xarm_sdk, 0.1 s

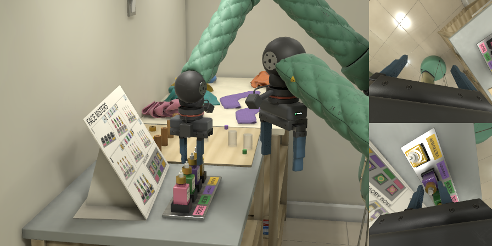R 649 153 97, -1 0 -100, -97 23 1, 36. L 395 518 236, 0 0 -100, 57 -82 0, 110. Camera 370 1767 642, 18 -95 -26, -98 -18 -1
right.set_servo_cartesian([649.2, 152.5, 97.3, 179.6, -0.2, -103.6])
right.set_gripper_position(277)
left.set_servo_cartesian([394.7, 517.7, 235.7, 180.0, -0.1, 34.5])
left.set_gripper_position(850)

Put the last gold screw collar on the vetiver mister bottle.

right.set_servo_cartesian([649.2, 152.2, 104.7, 179.6, -0.2, -103.7])
left.set_servo_cartesian([394.8, 517.7, 235.6, 180.0, 0.0, 34.5])
